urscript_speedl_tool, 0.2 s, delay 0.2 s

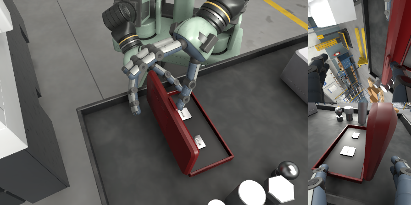R 6 498 377, 45 55 -70, -81 -9 -59, 126, tips 0 -76 145, 12 74 147, -12 74 147. L 7 339 280, -61 54 -58, 64 77 5, 126, tips 0 75 146, 12 -74 146, -12 -74 147. Camera 1423, -1 81 59, 100 1 0

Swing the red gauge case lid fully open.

speedl(in_tool([0.000, 0.000, 0.000, 0.00, 0.00, 0.00]), a=5) # right
rq_move(16) # right
set_thumb([0.000, 0.000, 0.000]) # right
set_index([0.000, 0.000, 0.000]) # right
set_middle([0.000, 0.000, 0.000]) # right
speedl(in_tool([0.007, -0.018, 0.024, 0.00, 0.00, 0.00]), a=5) # left
rq_move(0) # left
set_thumb([0.000, 0.000, 0.000]) # left
set_index([0.000, 0.000, 0.000]) # left
set_middle([0.000, 0.000, 0.000]) # left
